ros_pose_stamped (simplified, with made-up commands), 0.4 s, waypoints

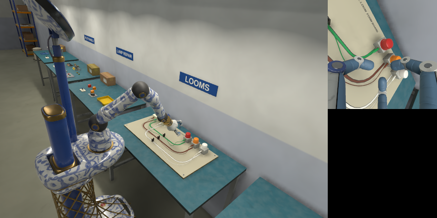R 636 -125 167, 70 1 -71, 36 -87 35, 36, tips 0 -26 133, 22 13 133, -23 13 133. Base. Camera -325 -1015 1022, 59 66 -46, 77 -64 6
pose: {position: {x: 0.6356, y: -0.1247, z: 0.1670}, orientation: {x: 0.893, y: 0.241, z: 0.367, w: 0.096}}
gripper: {position: 0.0363}
thumb: {thumb_x: 0.0000, thumb_y: -0.0264, thumb_z: 0.1327}
index: {index_x: 0.0223, index_y: 0.0131, index_z: 0.1328}
middle: {middle_x: -0.0227, middle_y: 0.0132, middle_z: 0.1328}
base: {forward: 0.0000, left: 0.0000, turn_left: 0.000}

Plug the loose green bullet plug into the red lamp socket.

finished: true
